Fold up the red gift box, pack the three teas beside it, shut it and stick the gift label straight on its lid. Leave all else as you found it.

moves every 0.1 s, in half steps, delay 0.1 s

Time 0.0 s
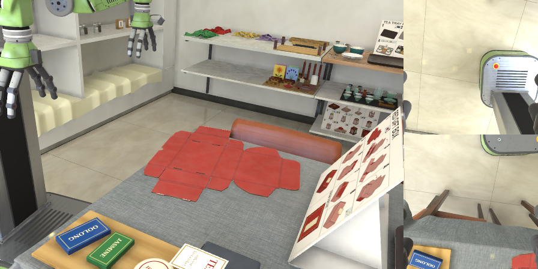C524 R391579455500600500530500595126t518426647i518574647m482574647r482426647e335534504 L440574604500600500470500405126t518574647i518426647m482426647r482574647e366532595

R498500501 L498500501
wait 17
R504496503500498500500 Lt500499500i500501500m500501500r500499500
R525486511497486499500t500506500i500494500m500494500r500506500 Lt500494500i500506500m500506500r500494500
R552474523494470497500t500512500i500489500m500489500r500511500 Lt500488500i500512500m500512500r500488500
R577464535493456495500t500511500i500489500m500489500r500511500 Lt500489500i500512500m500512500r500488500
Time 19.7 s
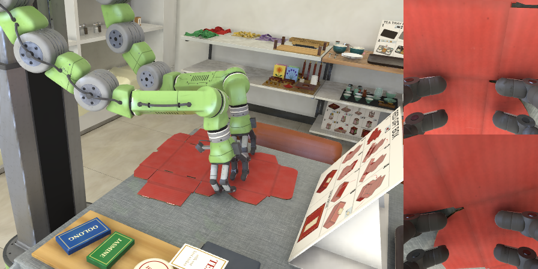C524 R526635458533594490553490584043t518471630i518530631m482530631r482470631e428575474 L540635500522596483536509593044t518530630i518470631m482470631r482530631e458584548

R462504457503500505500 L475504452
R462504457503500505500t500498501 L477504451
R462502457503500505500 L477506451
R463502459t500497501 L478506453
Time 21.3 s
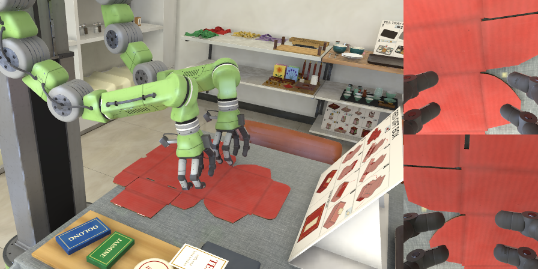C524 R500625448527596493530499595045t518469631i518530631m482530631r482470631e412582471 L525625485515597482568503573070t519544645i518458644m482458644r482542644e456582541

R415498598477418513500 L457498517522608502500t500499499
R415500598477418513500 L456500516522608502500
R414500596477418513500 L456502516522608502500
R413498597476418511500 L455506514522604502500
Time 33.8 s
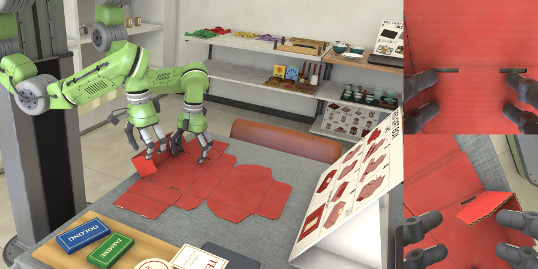C524 R467613459515599505448504585047t518468633i518531632m482531632r482469632e389582478 L494632498500600500589500454069t519543645i518457645m482458645r482543645e440584550

R577518408524602502500t500495503i500499498m500498498r500501498 Lm500502501
R575540421518586508500t500495498i500501494m500501494r500499494 Lr500507501
R571560439515568514500t500498496i500504497m500505497r500496497 Lm500502501
R562566456512552516500m500503499 Lm500502501
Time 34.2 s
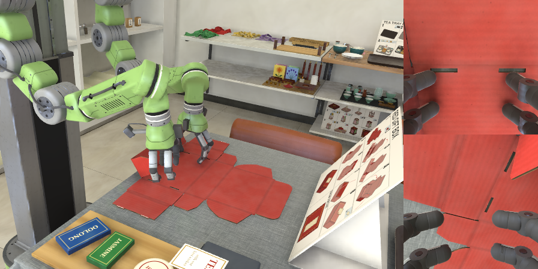C524 R482619442515598510513488598046t518467634i518529631m482529631r482471631e406583467 L494632498500600500588500453070t519543645i518457645m482458645r482543645e440584550

R552560466508540514500
R541550475506530510500 Lm500501500
R531538482504522507500
R517522490502512503500 Li500503501
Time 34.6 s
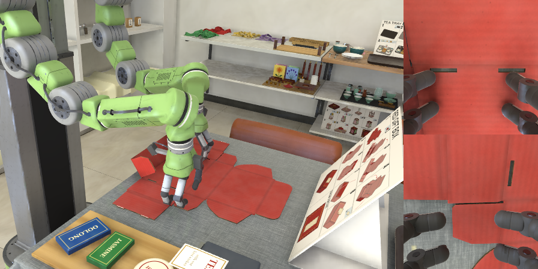C524 R492630435508599514541484590044t518470631i518530631m482530631r482470631e418580460 L494632498500600500588500453071t519543645i518456645m482457645r482543645e440584550

Lm500501501r500508502
hold
hold
Li500504501r500509501
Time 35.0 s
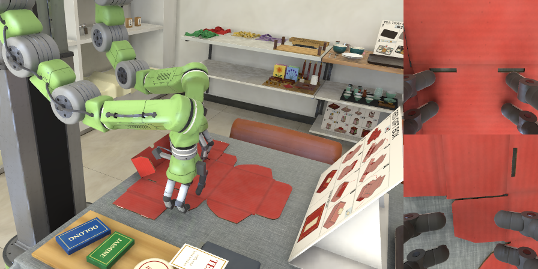C524 R493632434507599514544484588043t518470631i518530631m482530631r482470631e420578459 L494632498500600499588500453071t519543645i518456645m482457645r482542646e440584550

hold
Li500504501
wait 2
R504518500497500502500 Li500505501
R506532499493498504500
R506526503 Lr500509500
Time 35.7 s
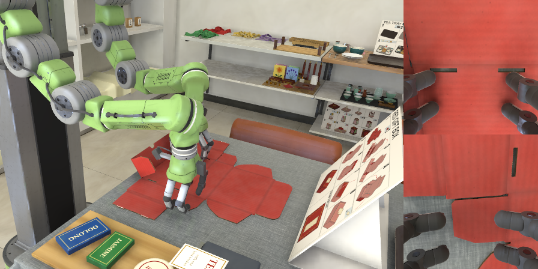C524 R494633434507599513544485588043t518470631i518530631m482530631r482470631e421579459 L494632498500600499588500453071t519543645i518456645m482457645r482543646e440584550

R507512508
R508504509
R506502510
R503502510 Li500505501r500509501
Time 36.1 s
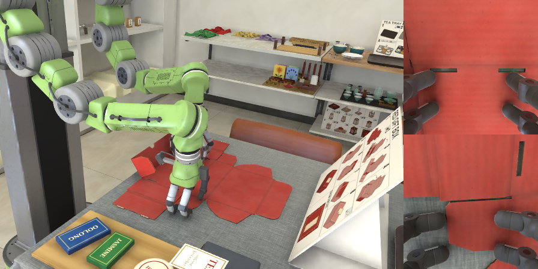C524 R495636435506599511543488589043t518470631i518530631m482530631r482470631e422579460 L494632498500600500588500453070t519543645i518456645m482458645r482543645e440584550

hold
R502500503504500500500 Lm500500501
R502496503508500498500
R502492503510502494500 Li500506501r500508501
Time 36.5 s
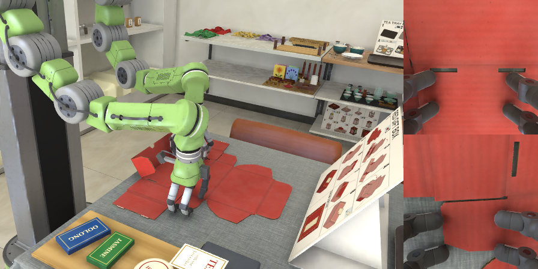C524 R495636436506599512543487589046t518468631i518530631m482530631r482470631e422578460 L494632498500600500588500453070t519543645i518456645m482458645r482544645e440584550

R502488503510502494500t500504499 Lm500499500
R501484506510500494500
R501482506509500495500t500506498
R503482510510500497500t500507498
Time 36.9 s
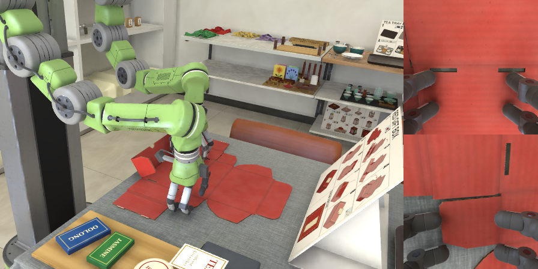C524 R496634436509598518543480588047t518466632i518530631m482530631r482470631e421579459 L494632498500600500588500453071t519543645i518456645m482457645r482543645e440584550

R504480511510500497500
R506480515508500498500t500508497 Li500507500
R508480518t500509497
R510480522504502500500t500510497
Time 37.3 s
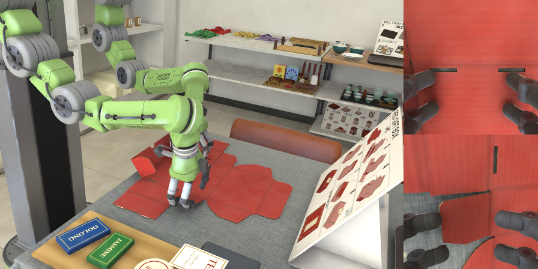C524 R496629437512597523542474587047t518466631i518530631m482530631r482470631e421578458 L494632498500600500589500453071t519543645i518456645m482457645r482543645e440584550

R508482523
R501484511t501509499 Lr500507501
R493488492
R485512477500500500500t500503502 Lm500498501r500506501
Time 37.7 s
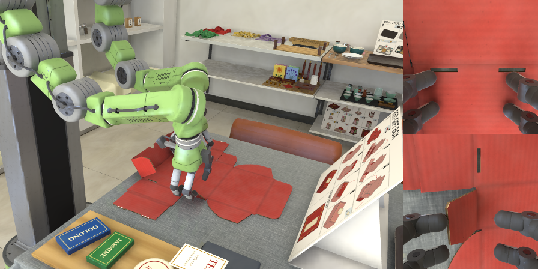C524 R497624440512596524542473587040t518474628i518530631m482530631r482470631e422576458 L494632498500600500589500454070t519543645i518457645m482458645r482544645e440584550

R481538470t500496502 L497520504i500507501
R481558479498500501500t499494502
R490556490t500494501
R497538506
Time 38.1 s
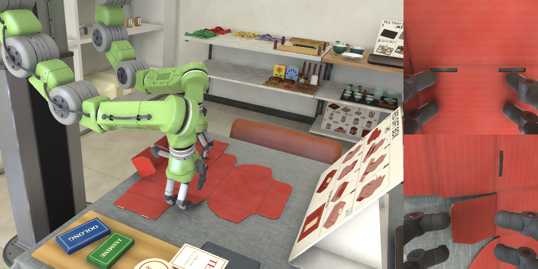C524 R494630435512596524542473587040t519473630i518530631m482530631r482470631e420578457 L494632498500600499589500454070t519543645i518457645m482458645r482544645e440584550

R502514520 Li500507501m500498501r500506501
R509500529
R513496532 Lr500505501
R514482524 Lm500497501
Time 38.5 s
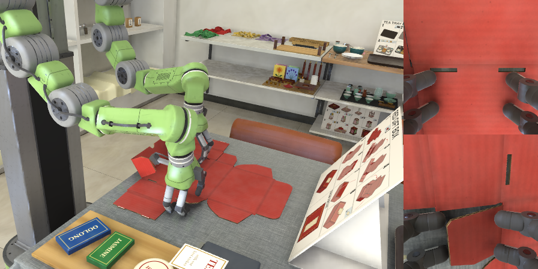C524 R494635438511597523542474587044t519470631i518530631m482530631r482470631e419580458 L494632498500600500589500454070t519543645i518457645m482458645r482544645e440584550

R511466519
R514458524
R518460536
R522468543498500501500 Li500508501r500505501
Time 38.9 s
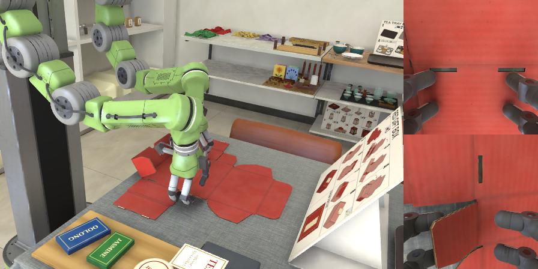C524 R496629443512597523542474587044t519470631i518530631m482530631r482470631e420579460 L494632497500600500589500454070t519543645i518456645m482457645r482544645e440584550

R524480546497500502500
R523494549493500504500r500500499
R524506551493500504500t499500500 Lm500497501r500504501
R525518548491500505500
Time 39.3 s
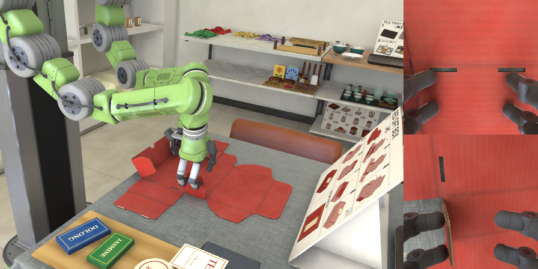C524 R501625452510597521543477587044t519470631i518530631m482530631r482470631e423578464 L494632498500600500589500454070t519543645i518456645m482457645r482544645e440584550

R522528543491500505500
R516536532491500505500t500501499
R511536524492500502500
R507534517494500501500
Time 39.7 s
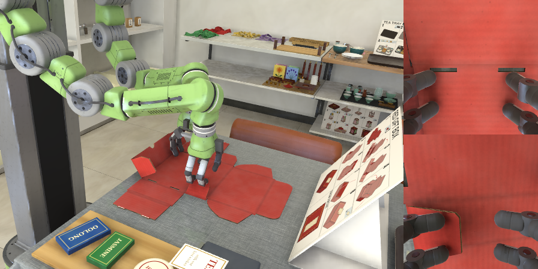C524 R505630461507599514544484589044t518469631i518530631m482530631r482470630e427577469 L494632497500600500589500454070t519543645i518456645m482457645r482544645e440584550

R503528510497500502500
R502516503t500500501r500500501 Lm500496500
R498510501500500500500r500500502 Li500508500
R495488491503500498500 Li500508500r500503501
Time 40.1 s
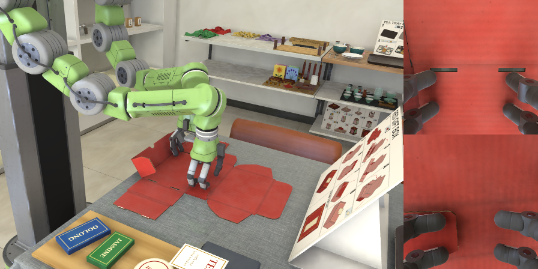C524 R506634463506599511544488589043t518470629i518530631m482530631r482470629e428577471 L494632498500600500589500454070t519543645i518457645m482458645r482544645e440584550

R488466479508500498500t501500502
R484454463r500500502
R478460457t501500500r500500501 Lr500503501
R475476452r500500499
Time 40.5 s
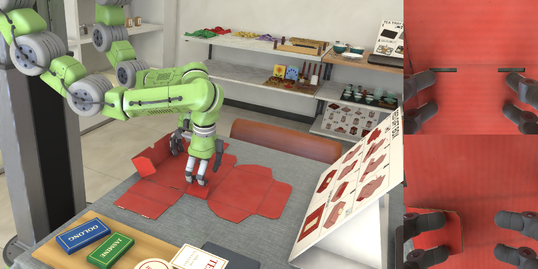C524 R504629459507599514544485589044t519470631i518530631m482530631r482470631e426577469 L494632497500600499589500454071t519543645i518456645m482456645r482543645e440584550

R478484453t499500499r500500499
R484472472 Li500509501
R493452492
R497442506
